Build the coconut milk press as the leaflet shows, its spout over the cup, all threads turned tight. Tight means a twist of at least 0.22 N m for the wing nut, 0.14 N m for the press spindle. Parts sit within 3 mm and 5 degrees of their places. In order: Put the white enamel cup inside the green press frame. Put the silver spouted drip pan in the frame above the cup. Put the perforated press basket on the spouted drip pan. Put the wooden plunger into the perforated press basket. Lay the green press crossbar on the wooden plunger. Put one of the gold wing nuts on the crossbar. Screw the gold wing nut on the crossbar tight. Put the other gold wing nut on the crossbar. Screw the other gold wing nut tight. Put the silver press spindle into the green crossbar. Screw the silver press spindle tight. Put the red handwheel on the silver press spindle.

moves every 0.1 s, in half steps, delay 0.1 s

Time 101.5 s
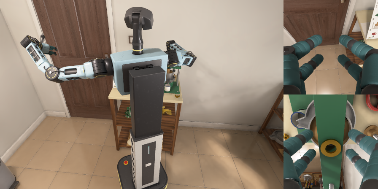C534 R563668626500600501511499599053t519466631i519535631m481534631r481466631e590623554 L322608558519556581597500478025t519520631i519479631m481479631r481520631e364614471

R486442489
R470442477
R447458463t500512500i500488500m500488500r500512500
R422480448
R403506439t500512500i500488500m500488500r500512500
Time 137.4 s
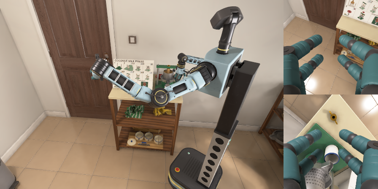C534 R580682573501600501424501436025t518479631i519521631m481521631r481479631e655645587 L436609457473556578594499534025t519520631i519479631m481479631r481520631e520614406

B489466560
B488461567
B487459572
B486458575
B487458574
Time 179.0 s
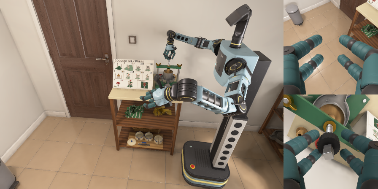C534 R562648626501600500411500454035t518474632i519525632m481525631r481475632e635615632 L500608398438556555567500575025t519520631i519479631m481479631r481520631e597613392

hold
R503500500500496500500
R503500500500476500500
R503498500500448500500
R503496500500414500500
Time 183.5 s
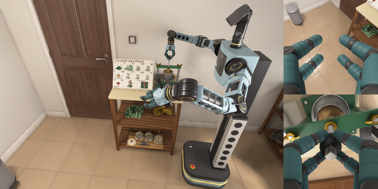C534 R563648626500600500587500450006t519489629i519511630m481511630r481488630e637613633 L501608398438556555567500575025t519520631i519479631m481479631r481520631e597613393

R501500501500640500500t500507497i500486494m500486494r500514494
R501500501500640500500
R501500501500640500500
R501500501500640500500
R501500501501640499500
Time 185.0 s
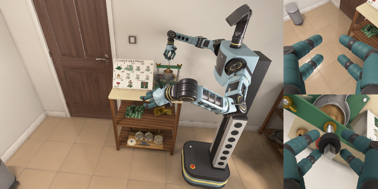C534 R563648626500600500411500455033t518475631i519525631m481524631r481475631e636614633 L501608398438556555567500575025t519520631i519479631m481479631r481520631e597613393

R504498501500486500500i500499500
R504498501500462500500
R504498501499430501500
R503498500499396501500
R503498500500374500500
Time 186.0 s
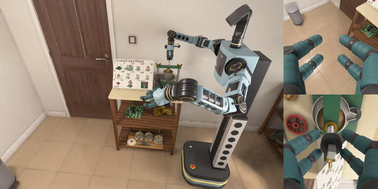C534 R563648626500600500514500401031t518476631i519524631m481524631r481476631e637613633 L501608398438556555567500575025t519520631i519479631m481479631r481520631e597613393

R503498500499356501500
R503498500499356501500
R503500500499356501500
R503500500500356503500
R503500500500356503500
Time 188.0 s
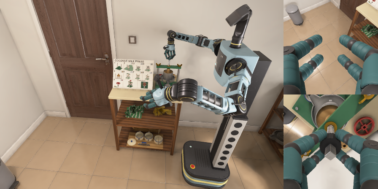C534 R563648626500600500441500581009t519488630i519513630m481512630r481487630e637612634 L501608398438556555567500575025t519520631i519479631m481479631r481520631e597613393

R501498501500626500500i500491497r500509497
R503498500500638500500t499507497i500490496m500489495r500510496
R503498500500642500500t499508497i500489495m500488495r500511495
R503498500500642500500i500488495m500487495r500513495
R503498500501644499500r500512495
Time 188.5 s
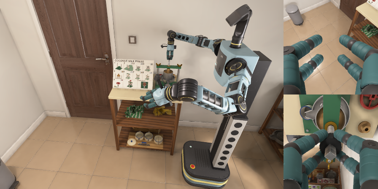C534 R563648626500600499527501596008t519488630i519512630m481512630r481488630e637612633 L501608398438556555567500575025t519520631i519479631m481479631r481520631e597613393

R503498500501644499500
R501498501501644499500i500489496m500488495r500511496
R501498501500644500500
R501498501500644500500t500507497i500490496m500489495r500510496
R503500500500644500500t500506498
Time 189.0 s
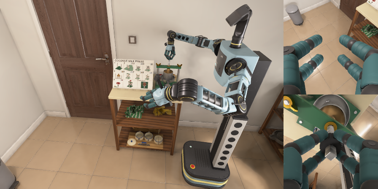C534 R563648626500600499596500526007t519489630i519512630m481512630r481488630e637613633 L501608398438556555567500575025t519520631i519479631m481479631r481520631e597613393

R501500501501644499500i500491496m500490496r500509496
R501500501501644499500r500508497
R501500501501644499500i500492497m500491496
R504500501500642500500t499505498
R504500501500642500500r501507497e500500500
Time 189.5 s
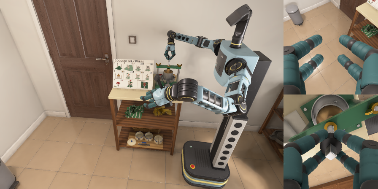C534 R563649626500600500572500431008t519489630i519513630m481512630r481488630e637614633 L501608398438556555567500575025t519520631i519479631m481479631r481520631e597613393

R504498501500644500500i501492497
R503498500500644500500i501492497m501492497
R501498501500644500500i501492497m501491497
R501500501499644499500
R503500500499644499500
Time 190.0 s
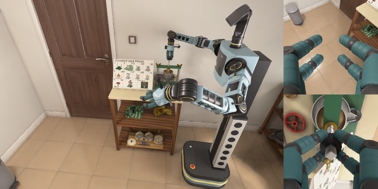C534 R563649626500600500478500403008t519488630i519513630m481512631r481488630e637614633 L501608398438556555567500575025t519520631i519479631m481479631r481520631e597613393

R503500500499632499500t500502499i500496498m500495498r500503499
R503498500500612500500t500499500i500499500m500500499r500500501
R501498501500580500500t500498500i500502500m500502500r500498500
R504498501500546500500t500496500i500504500m500504500r500496500
Rt500491500i500510500m500510500r500491499
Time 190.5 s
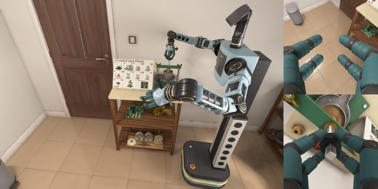C534 R563649626500600500414500450011t519486630i519514630m481514631r481486631e636615633 L501608398438556555567500575025t519520631i519479631m481479631r481520631e597613393

Rt499489500i500512500m500512500r500489500
Rt500492500i500511500m500509500
Rt500497500i500504500m500504500r500496500
R503500500500496500500i500500501r500499500
R501500501500476500500m500499500
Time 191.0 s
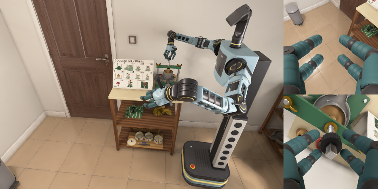C534 R563649626500600500411500454034t519476630i519526631m481524631r481476631e637615633 L501608398438556555567500575025t519520631i519479631m481479631r481520631e597613393

R500500500501448499500
R500500500500412500500t500500501i500499500
R500500500500382500500
R501500501500366500500
R503502500500358500500
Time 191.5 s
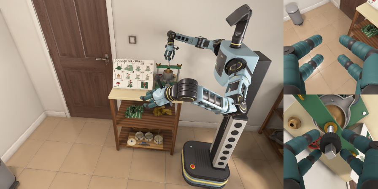C534 R563649626500600500446500416032t519476631i519524631m481524631r481476631e636615633 L501608398438556555567500575025t519520631i519479631m481479631r481520631e597613393

R503500500500358500500
R503500500499356501500
R501498501499356501500
R503500500500356500500
R503500500500356500500
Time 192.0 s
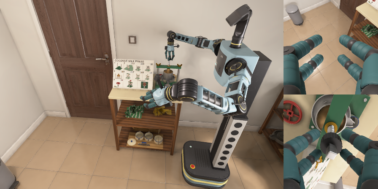C534 R562649626500600500545500410032t519476631i519524631m481524631r481476631e636614633 L501608398438556555567500575025t519520631i519479631m481479631r481520631e597613393

R503500500500356500500
R504498501499356501500
R504498501499356501500
R504498501499356501500
R503500500500356500500
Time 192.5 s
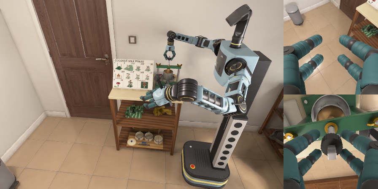C534 R563649626501600500600499493032t519476631i519524631m481524631r481476631e637613633 L501608398438556555567500575025t519520631i519479631m481479631r481520631e597613393

R501500501500356500500
R501500501500356500500
R503500500499356501500
R503500500499356501500t500507500i500494500m500495501r500505501
R503498500499356501500t500511500i500489500m500489501r500511501
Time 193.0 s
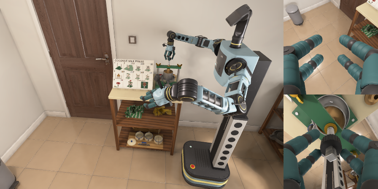C534 R563649626501600500557499582031t519476631i519524631m481523631r481476631e637613633 L501608398438556555567500575025t519520631i519479631m481479631r481520631e597613393

R503498500499358501500t500504500i500494500m500494500r500506500
R503498500500358500500t500507498i500489497m500489497r500511497
R503500500500360500500t500515494i500478491m500479491r500521491
R501500501500376500500t500520491i500472486m500473486r500528486
R501498501499404501500t500515494i500479490m500478489r500522489
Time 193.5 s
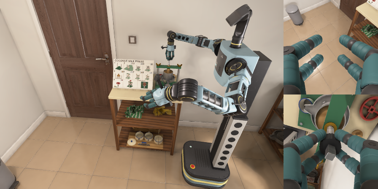C534 R563649626500600500460500592006t519489630i519511629m481512630r481487630e637612633 L501608398438556555567500575025t519520631i519479631m481479631r481520631e597613393

R501498501500462500500t499510496i500483492m500482491r500519491
R503498500500522500500t499508496i500486493m500485492r500517492
R503500500500578500500t499504498i500490496m500489495r500512495
R503500500500614500500t499502499i500494498m500493497r500508497
R503500500500634500500
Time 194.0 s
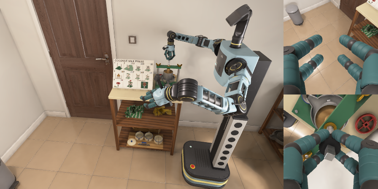C534 R563649626501600500457500590003t520490629i519510629m481512630r481487630e637612633 L501608398438556555567500575025t519520631i519479631m481479631r481520631e597613393

R503500500500642500500t499504498i500493496m500491496r500510496
R501500499501644501500i500491496m500489496r500512496
R501500499501644501500t499505498m500489495r500512495
R500500500501644501500t499506498i500490496m500488495r500513495
R500500500500644500500i500489495e497498500
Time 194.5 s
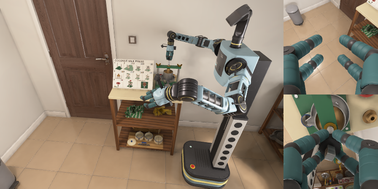C534 R563649626500600500554500584004t520490629i519510629m481513630r481487630e637613633 L501608398438556555567500575025t519520631i519479631m481479631r481520631e597613393

R500500500500644500500
R500500500500644500500
R500500500500644500500t499505498i500490495m500488495r500512495
R499500501500644500500
R499500501501644499500t499504499i500491496m500489496r500510496
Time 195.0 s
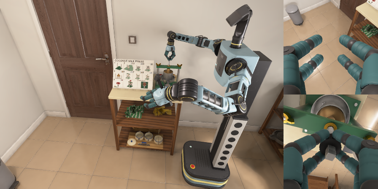C534 R563650626500600500600500496004t520491629i519511629m481513630r481487630e637613633 L501608398438556555567500575025t519520631i519479631m481479631r481520631e597614393

R499500501501644499500
R499500501503646500500
R499500501501646501500t499503499i500492497m500490496r500509497
R499500501501644501500t499502499m500491496r500508497
R500500503500644500500i500493497r500507497
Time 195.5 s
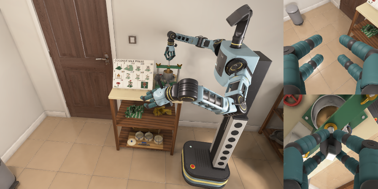C534 R563650626500600500547500412004t520491630i519511630m481513630r481488630e637614633 L501608398438556555567500575025t519520631i519479631m481479631r481520631e597614393

R500500503500644500500t499501499i500494497m500492497r500506497
R500500503500644500500m500493497
R500500503500644500500m500492497
R500500503500642500500t499502499r500507497
R500500503500624500500t499499500i500498499m500496499r500503499
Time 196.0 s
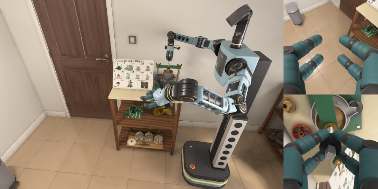C534 R563650625500600500449500414005t520490629i519511629m481513630r481487630e636615633 L501608398438556555567499575025t519520631i519479631m481479631r481520631e597614393

R500500503500600500500t499492501i500506501m500504500r500496500
R501500504500564500500t499488502i500512502m500510501r500491501
R501500504t499488501i500513502m500511501r500490501
Rt499490501i500511501m500508501r500490501
Rt500496500i500505500r500495500
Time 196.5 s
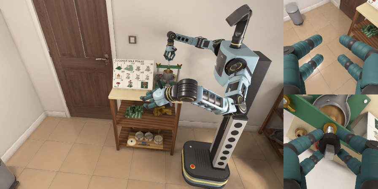C534 R562650626500600500411500455027t519478631i519521631m481521631r481479631e636615633 L500608398438556555567500575025t519520631i519479631m481479631r481520631e597613393

Rt500499500i500501500m500501500r500499500
Rt500501500
R503498500500486500500
R503498500500462500500t500501500
R503498500501430501500
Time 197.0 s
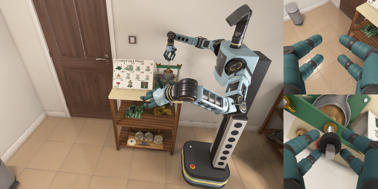C534 R563650626500600500413500451031t519476631i519524631m481523631r481476631e636615633 L501608398438556555567500575025t519520631i519479631m481479631r481520631e597613393

R504498499501398501500
R504498499500376500500
R506498500500366500500
R504498501500362500500
R503498500500360500500
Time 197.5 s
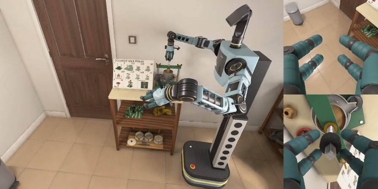C534 R563650626500600500471500404031t519476631i519524631m481523631r481477631e637614633 L501608398438556555567500575025t519520631i519479631m481479631r481520631e597613393

R503498500500360500500
R503500500500360500500
R503500500500360500500
R503500500500360500500
R503498500500360500500
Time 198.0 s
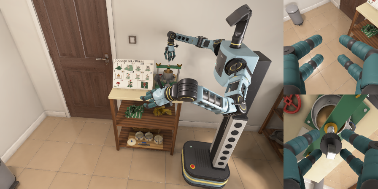C534 R563650626500600500566500425031t519476631i519523631m481523631r481477631e637614633 L501608398438556555567500575025t519520631i519479631m481479631r481520631e597613393

R503500500500360500500
R503500500500360500500
R503500500500360500500
R501498501500360500500
R501498501499358501500
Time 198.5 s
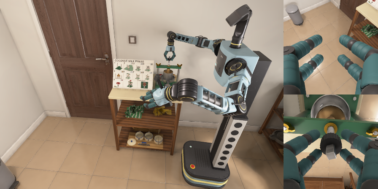C534 R563650626501600500599499516031t519476631i519523631m481523631r481477631e637613633 L501608398438556555567500575025t519520631i519479631m481479631r481520631e597613393

R503498500499358501500
R504500501499360501500
R504500501500360500500
R503500500500360500500
R503500500500360500500t500511500i500489500m500489500r500511500
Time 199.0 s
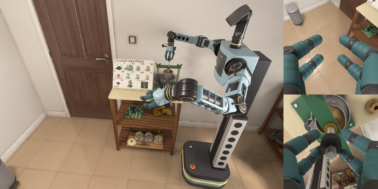C534 R563650626500600500539500592031t519476631i519523631m481523631r481477631e637613633 L501608398438556555567500575025t519520631i519479631m481479631r481520631e597613393

R503498500500360500500t500506499i500492498m500492498r500508498
R501498501500360500500t500504500i500496500m500496500r500503500
R501498501500360500500t500505500i500495500m500495500r500504500
R503500500500370500500t500504500i500497501m500497501
R503500500500390500500t500504500i500496500
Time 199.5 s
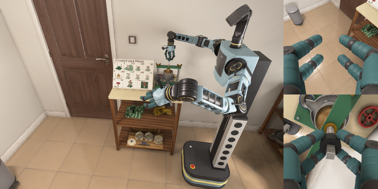C534 R563650626500600501443499582015t519485631i519516631m481516631r481483631e637612634 L501608398438556555567500575025t519520631i519479631m481479631r481520631e597613393

Rt500503499i500496499m500496499r500504499
R503500503500492500500t500509496i500486494m500486494r500514494
R503500503499550501500t500513494i500479490m500479490r500521490
R503500500499596501500t500511495i500483492m500483492r500517492
R503500500500622500500t500509496i500487494m500486493r500514494
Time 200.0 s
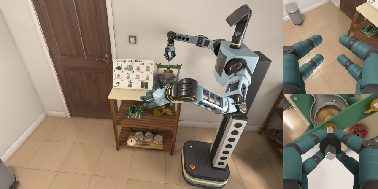C534 R563650626500600501428499569007t519488630i519511630m481512630r481486630e637612634 L501608398438556555567500575025t519520631i519479631m481479631r481520631e597613393

R503500500500636500500t499508497i500488494m500487494r500513494
R503500500500640500500i500489495m500488495r500513495
R503500500499640501500t499507498r500512495e497496500
R503500500500640500500
R503500500501640501500m500488495
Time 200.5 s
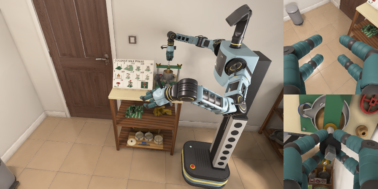C534 R563650626500600500516500599006t519489630i519511630m481512630r481486630e637612634 L501608398438556555567500575025t519520631i519479631m481479631r481520631e597613393

R503500500501640501500t499506497i500490495m500489495r500511495
R503500500501640501500i500491496r500510496
R503500500500640500500t499505498m500490496
R503500500500642500500
R501500499500642500500t500506497i500489495m500488495r500511495
